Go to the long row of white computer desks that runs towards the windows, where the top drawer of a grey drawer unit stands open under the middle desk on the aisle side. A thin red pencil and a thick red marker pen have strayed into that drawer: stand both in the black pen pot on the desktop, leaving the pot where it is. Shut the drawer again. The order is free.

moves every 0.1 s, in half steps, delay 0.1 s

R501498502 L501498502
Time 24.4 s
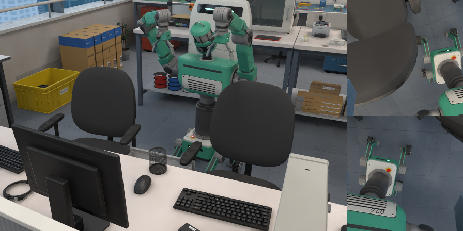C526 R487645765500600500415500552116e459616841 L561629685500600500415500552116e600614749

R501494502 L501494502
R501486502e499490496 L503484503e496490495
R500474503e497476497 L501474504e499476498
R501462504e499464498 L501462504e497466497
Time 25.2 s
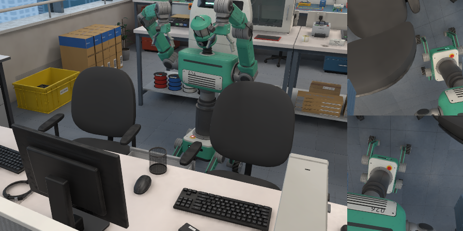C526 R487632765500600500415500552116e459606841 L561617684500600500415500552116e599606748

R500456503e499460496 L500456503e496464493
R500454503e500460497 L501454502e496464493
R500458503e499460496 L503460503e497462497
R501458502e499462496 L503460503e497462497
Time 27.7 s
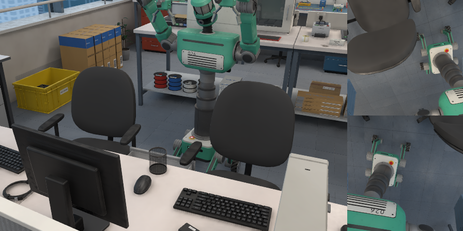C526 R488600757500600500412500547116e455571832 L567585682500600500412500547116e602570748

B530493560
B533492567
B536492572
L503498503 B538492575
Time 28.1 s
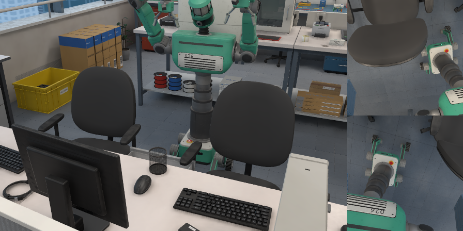C526 R493601735500600500405500530116e447571802 L583585675500600500405500530116e607570747

B539492577
B538492577
B537492574
B535492570
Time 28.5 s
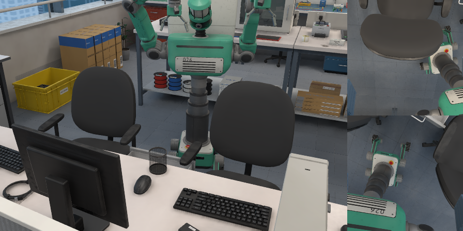C526 R505601708500600500400500507116e446571763 L607585670500600500400500507116e613570746

B532493565
B529494558
B525494549
B519495540
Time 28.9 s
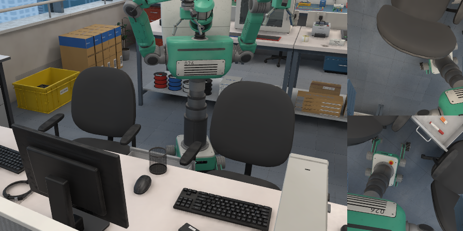C526 R520601688500600500401500487116e451571730 L628585671500600500401500487116e619570747

B514496529
B509498518
hold
hold
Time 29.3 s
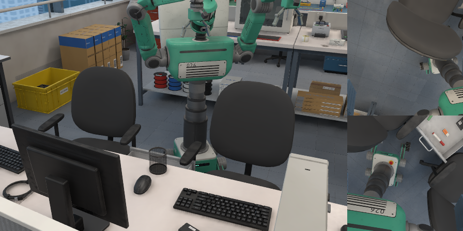C526 R529601679500600500402500478116e456571715 L638585673500600500402500478116e622570747

hold
hold
hold
R489524499500494500500
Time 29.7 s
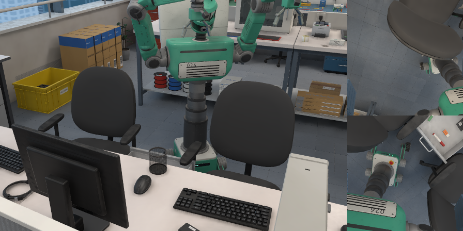C526 R530600680500600500403500478116e456571715 L639585674500600500402500478116e622570747

R476552497502488499500
R464576492504484499500
R458590489504484499500e446536468
R457596490502486499500e443540468
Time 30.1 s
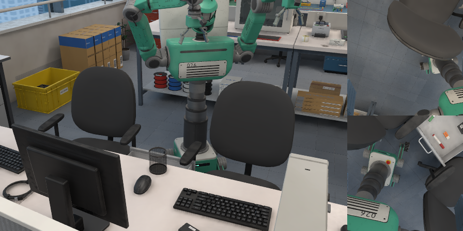C526 R525611678500600501405501470116e449574712 L639585674500600500402500478116e622570747

R458596491502488499500e447540472
R458596491502488499500e452542475
R460598490503486497500e456544474
R460598490503486497500e458546473
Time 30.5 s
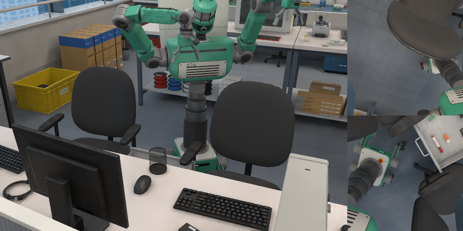C526 R516633676501600503408502461116e437583706 L638585674500600500402500478116e622570747

R461596492502486499500e461546473
R461598492502484499500e465550475
R462598490503482497460e468552475
R462596490503480497460e469554477
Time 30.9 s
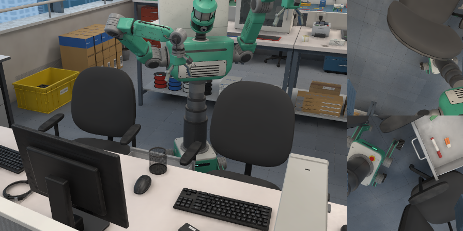C526 R507656673502600505413504450116e428593701 L638585674500600500402500478116e622570747

R462596490503478497460e472554477
R462598490503476497500e473556478
R462596490503476497500e475556480
R462596490502478496460e477556483
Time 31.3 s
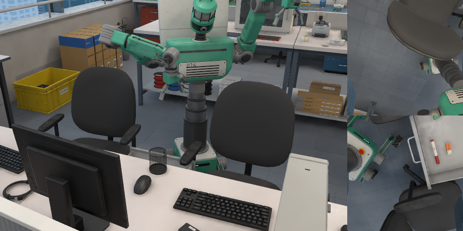C526 R499678670503600509423508437109e421605696 L638585674500600500402500478116e622570747

R462598490500480497460e478554484
R461598492500480497465e481554487
R462596490500480497500e482554489
R462594490500482497500
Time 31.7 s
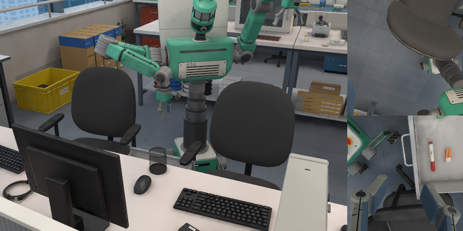C526 R490701667504599511435511425036e415618693 L638585674500600500402500478116e622570747

R461594492500484497500
R460596490500484497500
R461596489500484497500e497552487
R461596489500486497500e499552487
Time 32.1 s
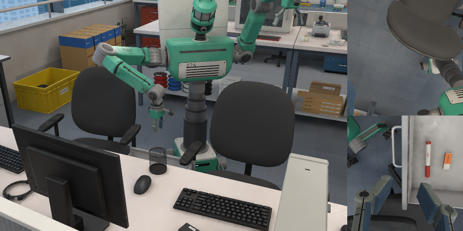C526 R481723665504599513446514417035e413628691 L638585674500600500402500478116e622570747

R462596490500486497500e504550486
R462596490500486497500e504550486
R462596490499486498500e508552485
R465596490499486498500e512554484
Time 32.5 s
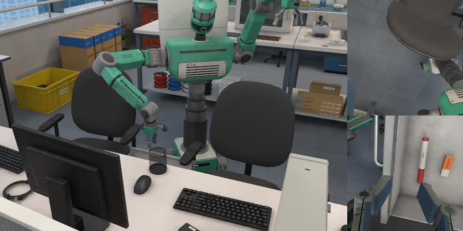C526 R473746662505599515456516412035e413640689 L638585673500600500402500478116e622570747

R467594489500486497500 Le502510490
R477580491500488497500
R486562493500490497500
R496530495497494497500
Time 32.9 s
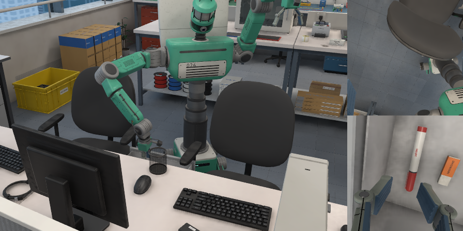C526 R465767660505598517466518408035e416652685 L638585673500600500402500478116e622570747

hold
hold
hold
hold
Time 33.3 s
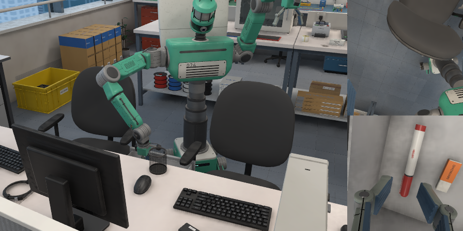C526 R465771659506598516469518407035e417654685 L638585674500600500402500478116e622570748

hold
hold
R503492503
hold
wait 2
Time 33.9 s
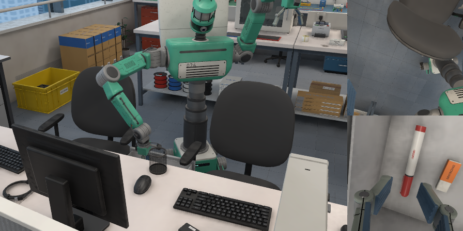C526 R465771659506598516469517407035e417654685 L638585674500600500402500478116e622570747

R515512495
R526528488501498502500
R534538487
R535540488
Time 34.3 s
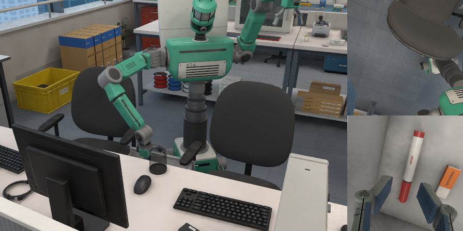C526 R468774658505598517469518407035e421656682 L638585674500600500402500478116e622570747

R532542491
R527542495
R523538499
R515530503498500501465 L501498504
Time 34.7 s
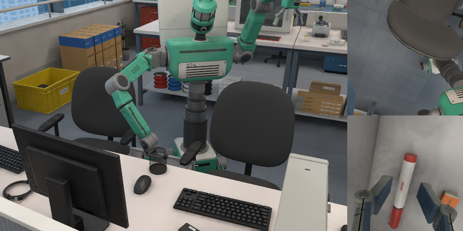C526 R475784655505598518469518407035e430664678 L638585674500600500402500478116e622570748

R507516502
hold
R501498502
hold
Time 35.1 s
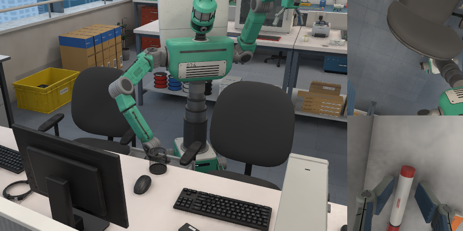C526 R476789655505598517469518407019e434667677 L638585674500600500402500478116e622570748

hold
hold
hold
R500474500e485490505
R499450496497502503500
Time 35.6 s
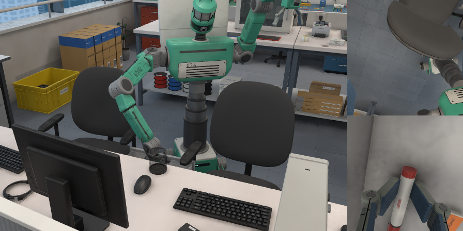C526 R477789655505598517469518407016e434667676 L638585674500600500402500478116e622570748

R503434482491512508500
R505426469485522516500
R507426462482526519500e516440488
R506426458479526518500e516448488
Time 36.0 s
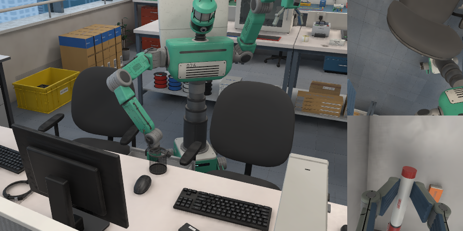C526 R477775650499600508458507410016e432656676 L638585674500600500402500478116e622570747

R506428458478524517500e523448490
R509430458476524518500e525448492
R509430458475526517500e522456494
R509428458475526514500
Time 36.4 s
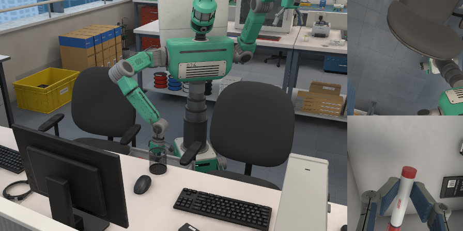C526 R478759640486599492442485420016e436644674 L638585674500600500402500478116e622570748

R507430459474524512500
R507430459474524512500
R507430459472524511500
R508428461471524509500e523470499
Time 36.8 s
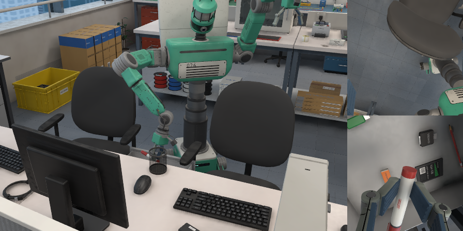C526 R480744631475594476430465437016e441634674 L638585674500600500402500478116e622570748

R508428464471522509500e523474499
R510430462470522508500e530472498
R510430462470522508500e533472498
R510428462468520506500e531474499
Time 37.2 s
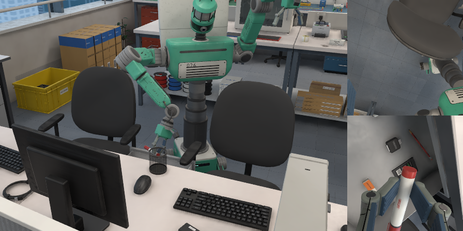C526 R482730622464585461424449460016e446627674 L638585674500600500402500478116e622570748

R510428462467520505500e530476501
R510426465467520505500e530478501
R511426467467518505500e530480501
R512426465466516503500e530482501
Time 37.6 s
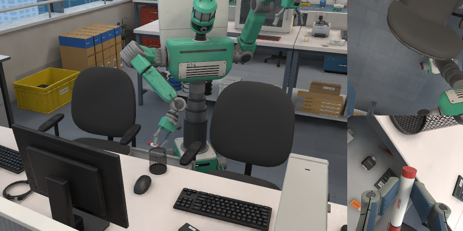C526 R484714614454572448421440486016e452620674 L638585674500600500402500478116e622570748

R512426465464516502500e530482501
R512426465464514502500e533482501
R514426467463514500500e530486501
R514426467463514500500e530490501
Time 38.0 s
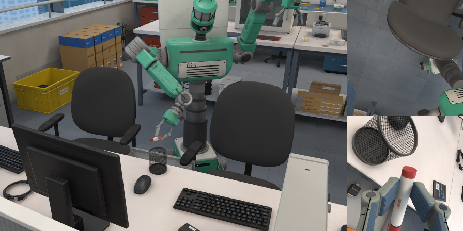C526 R486699606447557437422439511016e457615675 L638585674500600500402500478116e622570748

R512428468463512500500
R513430470462510499500
R513434470463508497500
R512438468463508497500
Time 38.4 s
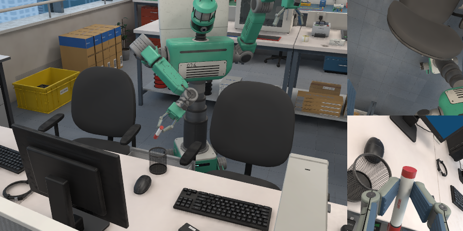C526 R489683598442538428423447535016e464612676 L638585674500600500402500478116e622570748

R509446468462506496500e524510495
R508456469462504496500e519518491
R504464470462504496500
R502472472462502496500
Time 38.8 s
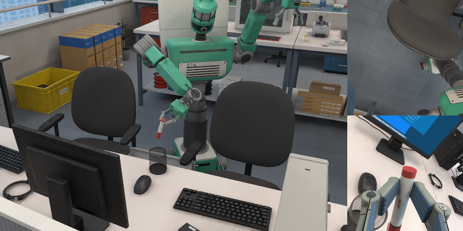C526 R491673591439519423423462551016e468613675 L638585674500600500402500478116e622570748

R499482472461500494500
R496488474464500495500
R493496480469498495500
R495500485476498497500
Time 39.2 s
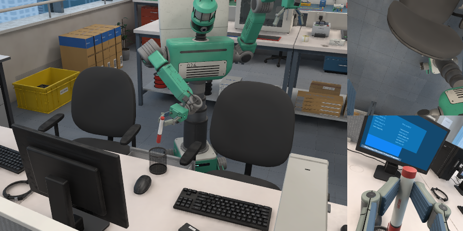C526 R491670584439500421423481560016e473618673 L638585674500600500402500478116e622570748

R498498494486498499500
hold
hold
hold
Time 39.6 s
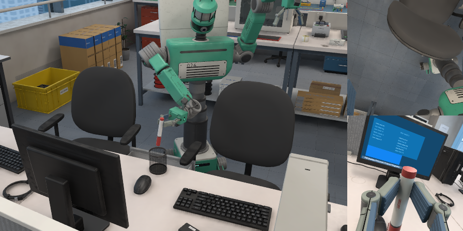C526 R490670582440494420422487561016e474621672 L638585674500600500402500478116e622570748

hold
hold
R498498501
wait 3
R503516503
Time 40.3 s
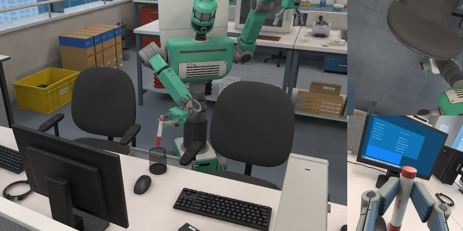C526 R490671582440494420422487561016e474621672 L638585674500600500402500478116e622570748

R505536503500502500500e511540488
R508552503
R507560502
R504562502e535548491
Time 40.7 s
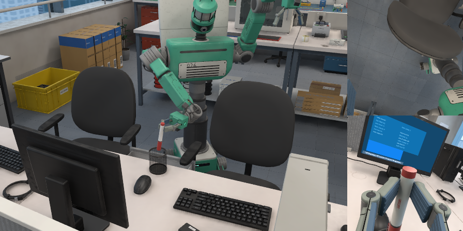C526 R491678582439494421422487561016e476627670 L638585674500600500402500478116e622570748

R503562503e537544494
R503562503
R500560503
R498548504
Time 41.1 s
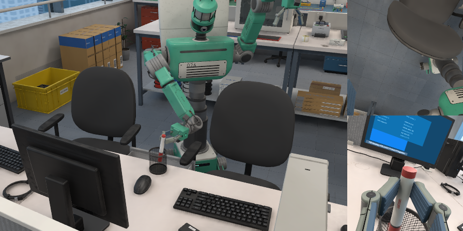C526 R492693582439494421422487561016e482636669 L638585674500600500402500478116e622569748

R500534503500500500520
R500516503
R500504503
hold
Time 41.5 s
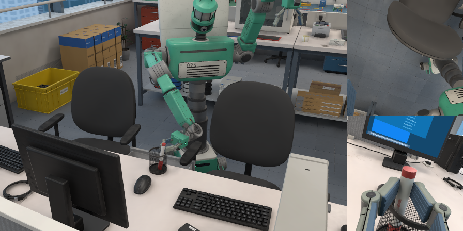C526 R492701582439494421422487561017e485643668 L638585674500600500402500478116e622569748

hold
hold
hold
hold
R513496521
